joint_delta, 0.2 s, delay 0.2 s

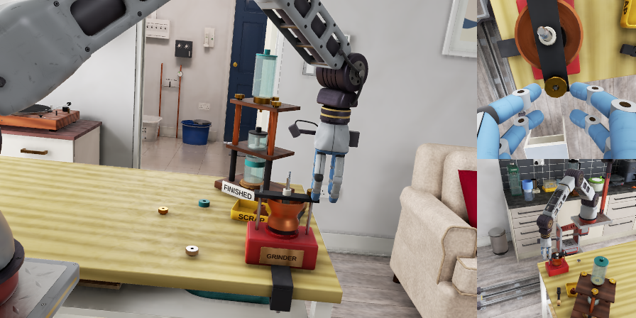R joints 52 46 78 0 56 -44, 642 -528 165, 0 -1 -100, 99 -13 0, 33, tips 18 -25 147, 18 24 146, -18 24 146, -18 -24 147. Torso joints 507. Base. Camera -230 -342 454, 96 0 -26, 3 -100 10

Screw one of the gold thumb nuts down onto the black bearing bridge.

R486508484500508514501t500500500i500501500m500500500r500500500 B500500500
